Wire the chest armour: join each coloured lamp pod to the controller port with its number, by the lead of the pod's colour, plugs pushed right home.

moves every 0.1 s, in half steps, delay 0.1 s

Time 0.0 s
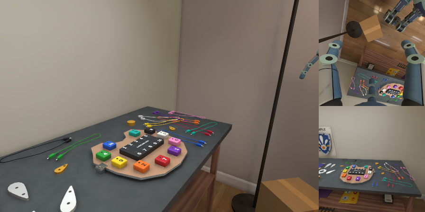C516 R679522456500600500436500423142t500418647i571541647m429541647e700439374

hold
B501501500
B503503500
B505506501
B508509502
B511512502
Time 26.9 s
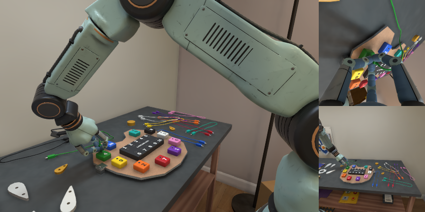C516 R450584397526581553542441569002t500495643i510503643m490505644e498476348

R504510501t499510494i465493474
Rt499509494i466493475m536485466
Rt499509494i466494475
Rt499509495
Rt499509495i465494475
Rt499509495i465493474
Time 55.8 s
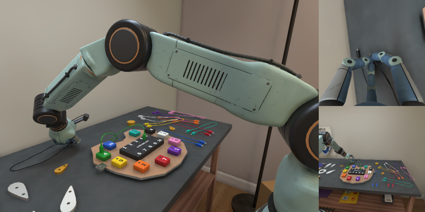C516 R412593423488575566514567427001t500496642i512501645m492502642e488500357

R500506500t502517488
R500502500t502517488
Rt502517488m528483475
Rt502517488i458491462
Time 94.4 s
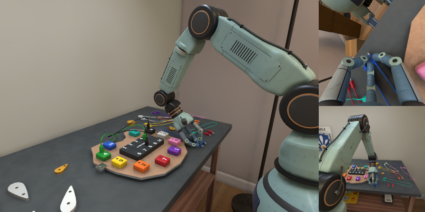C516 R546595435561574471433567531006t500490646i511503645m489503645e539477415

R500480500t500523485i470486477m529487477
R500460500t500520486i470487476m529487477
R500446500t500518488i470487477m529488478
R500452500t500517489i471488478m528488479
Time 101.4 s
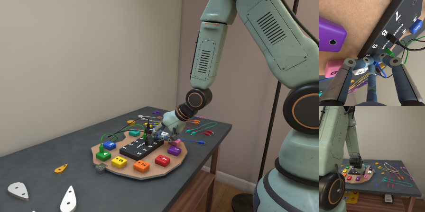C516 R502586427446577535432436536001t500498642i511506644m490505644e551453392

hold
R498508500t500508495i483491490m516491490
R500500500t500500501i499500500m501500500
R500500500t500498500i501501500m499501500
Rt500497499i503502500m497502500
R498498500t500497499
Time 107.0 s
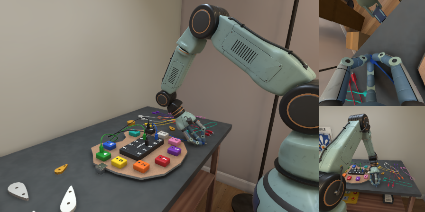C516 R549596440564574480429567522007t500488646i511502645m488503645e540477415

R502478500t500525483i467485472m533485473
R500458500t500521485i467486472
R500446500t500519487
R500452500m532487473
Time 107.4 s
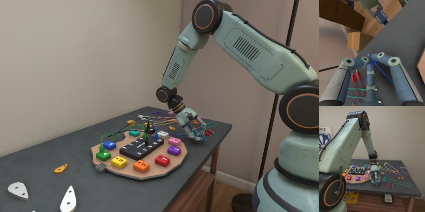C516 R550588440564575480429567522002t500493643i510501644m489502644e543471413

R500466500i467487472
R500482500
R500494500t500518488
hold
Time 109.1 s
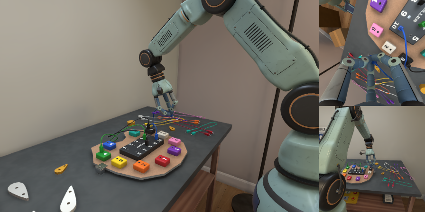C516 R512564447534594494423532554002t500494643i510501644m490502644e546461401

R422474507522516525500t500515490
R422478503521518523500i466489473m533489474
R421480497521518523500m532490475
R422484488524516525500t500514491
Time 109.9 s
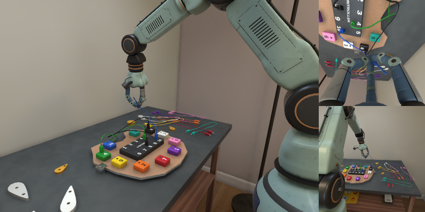C516 R477556445501598521436484576002t500493643i510501644m490502644e544458392

R428510447524518525500
R433514438522516525500
R440518431519516524500i467490474
R456524425519514522500t500512492
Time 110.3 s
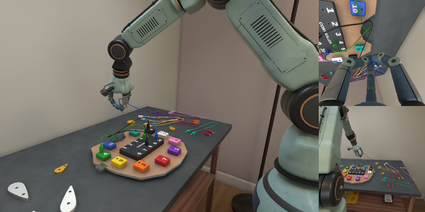C516 R459558433487591540453459578002t500493644i510502644m490502644e538459383

R469534423519514520500i467491474m532491475
R483548432517514518500t500512493
R490560443515512518500i466490473m533490475
R495564464510508513500m533490474
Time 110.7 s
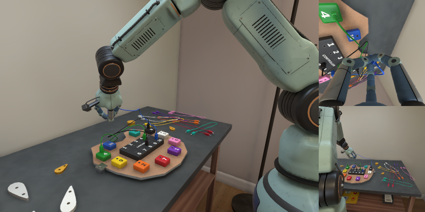C516 R453565419480583552466445576002t500493644i510502644m490502644e534461377

R498560484505504507500i466491474
R500546498503502504500t500512493i467491474m533491475
R502530500t500519487i470487477m529487478
R502514500
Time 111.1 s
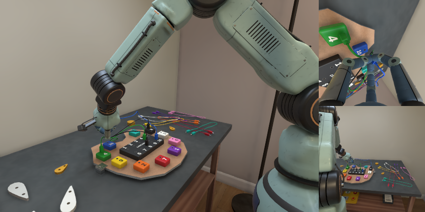C516 R452577414477579557472439574002t500493644i510502644m490502644e528466375

hold
R500500502t500517488i471487478m529488479
Ri471488478
Rm528488479
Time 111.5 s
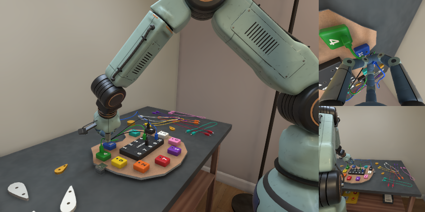C516 R452579414477579557472439574002t500494643i510501645m489502644e527467375

hold
hold
R497504496507500495500
R497510494515502492500
R500516498511500494500
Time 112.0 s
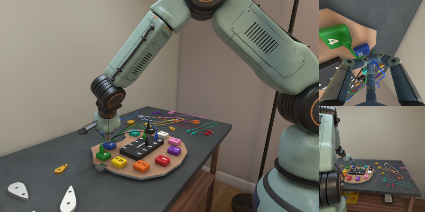C516 R452579414478578558472438573002t500494643i510501645m489502644e526468375

R501516506
R503514510
R503514508
R502514502
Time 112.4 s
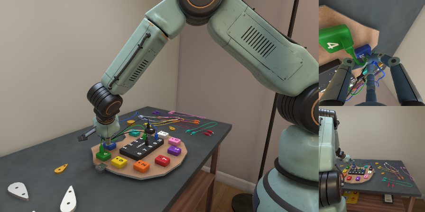C516 R453583415480576562470435570002t500494643i510501645m489502644e523471374

R502512498
R500512498
R500512500m529487479
R500512502i470487477m529487478
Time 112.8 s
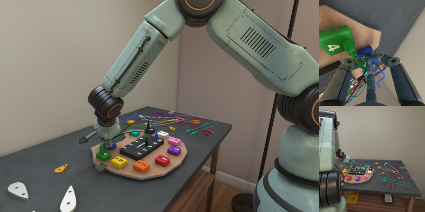C516 R453584415480576562470435570001t500494643i510502645m489502644e523472374

hold
R501510504
hold
hold
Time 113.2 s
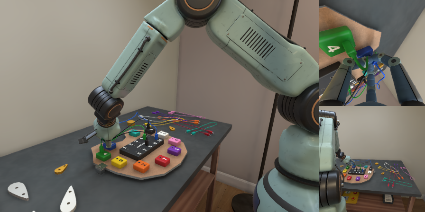C516 R453584415480576562470435570001t500494643i510502645m489502644e523472374

R500514502
R500520500
R500522500
R500524502t500516489
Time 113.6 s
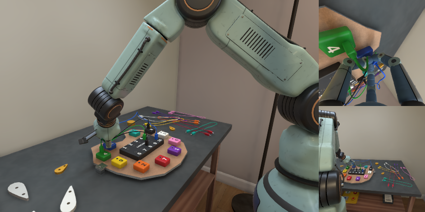C516 R453585415480575562470435570001t500495643i510502645m490503644e523472374

hold
R501522504
R501522504
hold
hold
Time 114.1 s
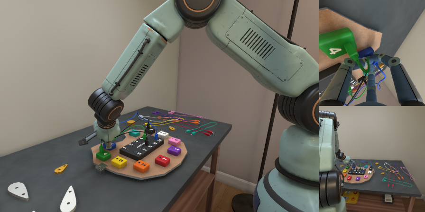C516 R453585414479575563471434569001t500496642i510503645m489504644e522473374

R501498504
R501470504
R500432502
R506402499t500516489i471487478m529487479
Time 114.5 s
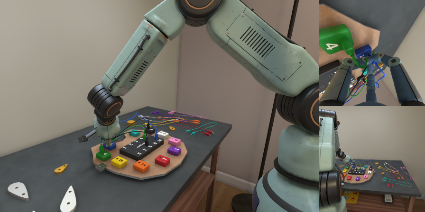C516 R453581415480576562470435570001t500495643i510502645m489502644e524471374

R516422498
R526462498
R530508498t500515489m528488479
R526542498t500515490i472488479m528488480
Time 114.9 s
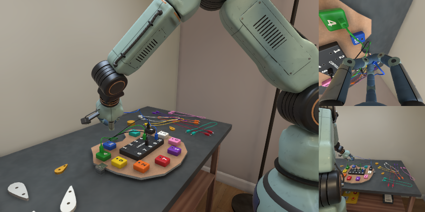C516 R457568415480576562470435570002t500494643i510501645m489502645e533461373

R514558500i472488480
R500558500m527488481
R480536499
R466512499
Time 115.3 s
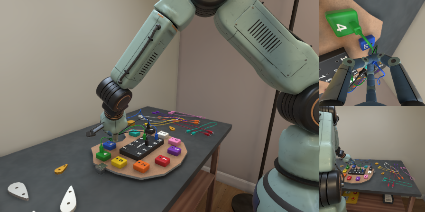C516 R459579415480576562470435570002t500494643i510501645m489502645e529465374

R468502500t500515490i473489480m526489481
R478500501500500500500
R490500501t500514490i474490481m526490482
Rt500514491
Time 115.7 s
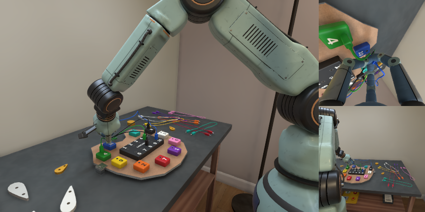C516 R453580415481576562470435570002t500494643i510501645m489502645e525469374

Ri474490482m525490483
hold
hold
R498508498505500503500
R498518498507500505500
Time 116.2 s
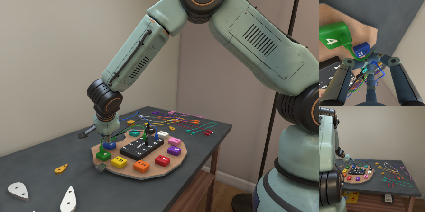C516 R453580415480576562470435570002t500494643i510501645m489502645e525469374

R500520502505500503500
R503516506
R502514502i475490482
R502512498
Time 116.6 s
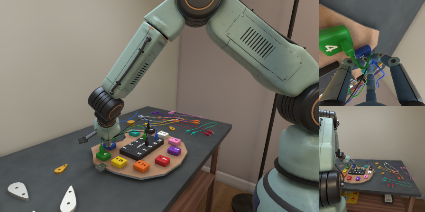C516 R453583415479573564472432568002t500494643i510501645m489502645e523472374

R502512498t500513491
R500512502
hold
R499510504t500514491i474489481m526489482
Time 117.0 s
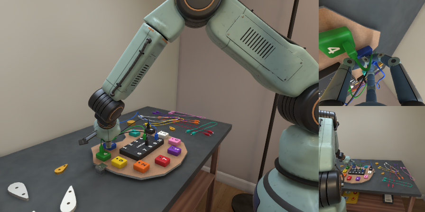C516 R453584415478573565472432568002t500494643i510502645m489503645e523472373

Ri473489481m526488482
hold
hold
R500516502
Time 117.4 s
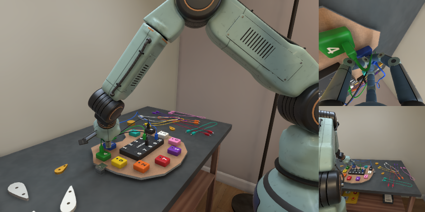C516 R453584415478573565472432568001t500495643i510502645m489503645e522472373

R500522502
R500524502
R500524502m526488482
hold
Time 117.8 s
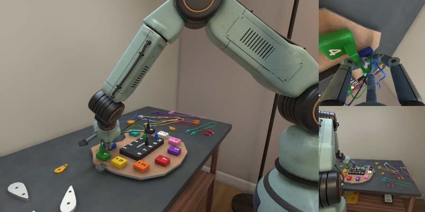C516 R453585414478573565472432567001t500496642i510503645m489504645e522473373

R499522506t500512492i474488482
Rm525487483
hold
hold
R498510502t500509494i477489484m523489485
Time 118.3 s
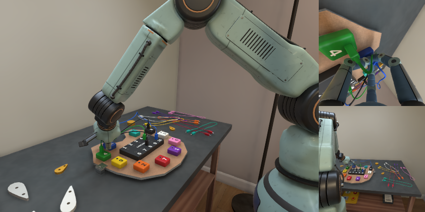C516 R453585414478573565472431567001t500496642i510503645m489504645e522473373

R500502500t500500499i488496493m513495493
R500502500t500490503i501503500m500502500
Rt500488504i505506502m495505502
Rt500489504i505507502m495506502
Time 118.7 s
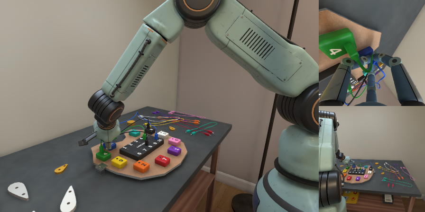C516 R453585414479573565472432568008t500490644i512504646m488505645e522472373

R498502502t500494501i505506501
R498500502i502502500
R500494502498500500500t500494502m500500499
R503478504488500498500t500494503i499499500m501499500
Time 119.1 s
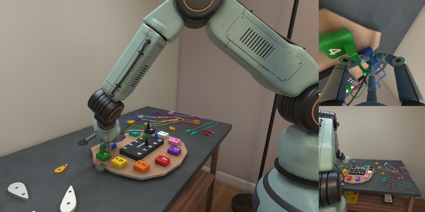C516 R453585414479574564472432568019t500485645i516510647m484510647e522472373

R501466508477500497500t500495502
R499472506482500498500t500499500
R500490502492500499500t500502499
hold
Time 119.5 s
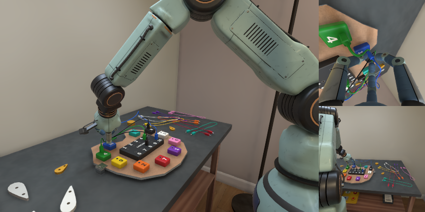C516 R453580415480581556471441575021t500480647i515509647m484509647e527468376

hold
Rt500505500i496497500m505497500
Rt500505500
Rt500505500i495497500m505497500
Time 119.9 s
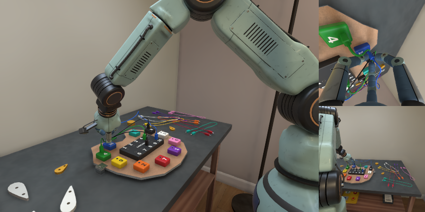C516 R453580415480581555471441575015t500484647i514508647m487508647e527467376

Rt500505500i495497500m505497500
Rt500505500i495497500m505497500
Rt500505500i495497500m506497500
Rt500505500i495497499m506497499
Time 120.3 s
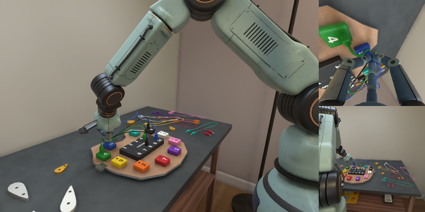C516 R453580415480581555471441575002t500491647i508504647m493504648e527467376

Rt500505500i494497499m502499499
Rt500506499i494496499
Rt500507499i493496498
Rt500506497i493495495m508495496
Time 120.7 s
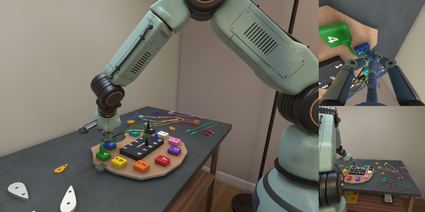C516 R453580415480581555471441575000t500493648i506505649m492505648e527467376

R500502502t500516490i480487485m522487486
R500504502t500527481i467480470m534479471
R500514498t500533474i460476457m540476458
R501526496m540476457
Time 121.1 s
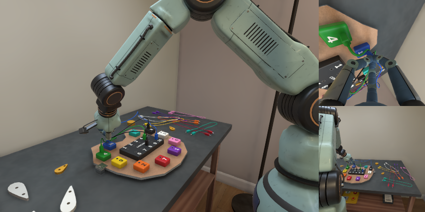C516 R453580415480581555471441575000t500496647i505505648m494505648e527467376

R501534496
R501538496i460474456
R502540498
R500536500
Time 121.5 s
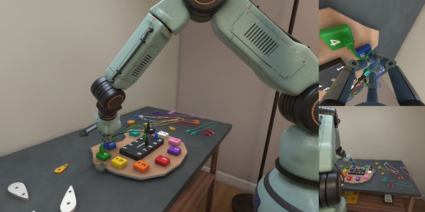C516 R453581414479580557472440574000t500499645i505507649m494507648e526469375

hold
R499534504
Rt500527478i462474458m539474459
Rt500524482i465476465m536476466
Rt500521485i468478471m532478471
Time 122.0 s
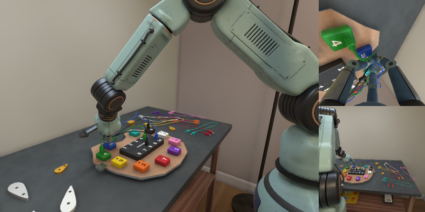C516 R453581414479579557472439574000t500499645i505507649m494507648e526469375

Rt500517489i473480477m528480477
Rt500513491i477482482m523483482
Rt500509494i483485487m518485487
Rt500505497i488488492m513488492
Rt500504498i490489493m511489493
hold
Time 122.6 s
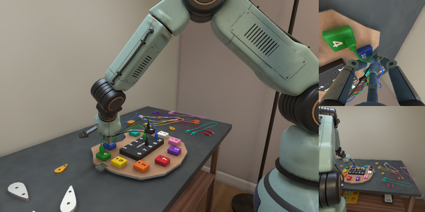C516 R453582413479579557472439574000t500498646i505508649m493508649e526469375

hold
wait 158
R499514506i489490493m512489493
R499500506t500501499i493492495m508491495
R499494506t500492500i502497497m499497497
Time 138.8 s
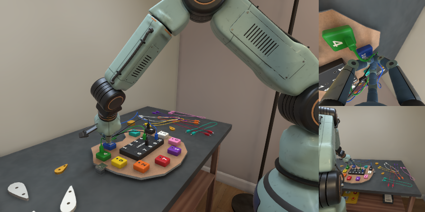C516 R453581414479580556471440575000t500496647i505506648m493506648e526468375

R500490502t500486500i510502498m492502498
R506476485t500487500i511504499m491505499
R512456468
R516432457498502500500t500497500
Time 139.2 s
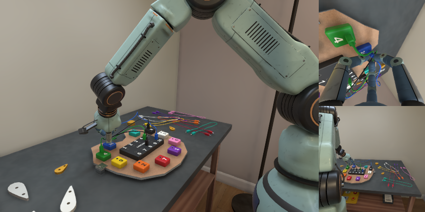C516 R454576411480581555471441575019t500482647i515508646m486509646e529464374

R520418457494504501500
R535418473488508502500i500501500m499500500
R552424497480510501500
R567448531474514502500
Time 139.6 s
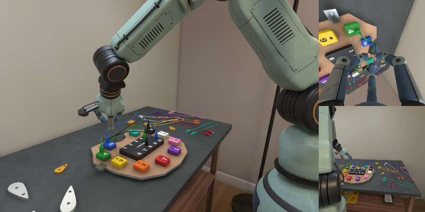C516 R460561405481584551475445580021t500481647i516509646m484509647e539456372

R575474558472516502500
R578490572470518502500
R579494574468518502500
R574498571468518504500
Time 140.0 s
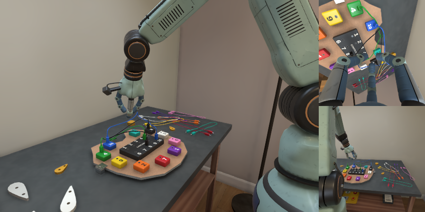C516 R476555417484593534486463592022t500481647i516510646m484509647e554447377

R572498569470518504500
R572500567468518502500
R569500563468518502500
R567500564468518502500
